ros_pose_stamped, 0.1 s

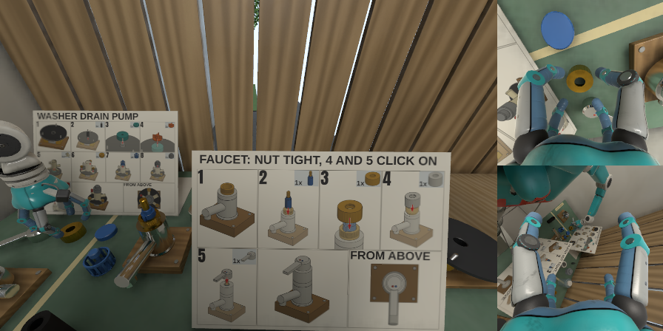R 322 -103 559, -23 87 -43, 93 33 18, 126, tips 0 -73 123, 72 0 123, 0 72 123, -72 0 123. L 293 553 53, 0 -1 -100, -71 -71 1, 62, tips 0 38 123, 38 0 123, 0 -38 123, -37 0 123. Base. Camera 161 30 396, 81 28 -52, 33 -94 0
right_pose: {position: {x: 0.3216, y: -0.1033, z: 0.5593}, orientation: {x: -0.446, y: -0.718, z: -0.367, w: 0.388}}
right_gripper: {position: 0.1261}
right_thumb: {thumb_x: 0.0000, thumb_y: -0.0726, thumb_z: 0.1232}
right_index: {index_x: 0.0724, index_y: 0.0000, index_z: 0.1233}
right_middle: {middle_x: 0.0000, middle_y: 0.0724, middle_z: 0.1233}
right_ring: {ring_x: -0.0724, ring_y: 0.0000, ring_z: 0.1233}
left_pose: {position: {x: 0.2927, y: 0.5527, z: 0.0527}, orientation: {x: 0.924, y: -0.382, z: 0.001, w: 0.006}}
left_gripper: {position: 0.0619}
left_thumb: {thumb_x: 0.0000, thumb_y: 0.0375, thumb_z: 0.1229}
left_index: {index_x: 0.0377, index_y: 0.0000, index_z: 0.1229}
left_middle: {middle_x: 0.0000, middle_y: -0.0377, middle_z: 0.1232}
left_ring: {ring_x: -0.0374, ring_y: 0.0000, ring_z: 0.1234}
base: {forward: 0.0000, left: 0.0000, turn_left: 0.000}

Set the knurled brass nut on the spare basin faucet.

left_pose: {position: {x: 0.2931, y: 0.5525, z: 0.0492}, orientation: {x: 0.924, y: -0.382, z: 0.001, w: 0.006}}
left_gripper: {position: 0.0621}
left_thumb: {thumb_x: 0.0000, thumb_y: 0.0376, thumb_z: 0.1227}
left_index: {index_x: 0.0373, index_y: 0.0000, index_z: 0.1230}
left_middle: {middle_x: 0.0000, middle_y: -0.0377, middle_z: 0.1230}
left_ring: {ring_x: -0.0378, ring_y: 0.0000, ring_z: 0.1226}
base: {forward: 0.0002, left: 0.0000, turn_left: 0.001}
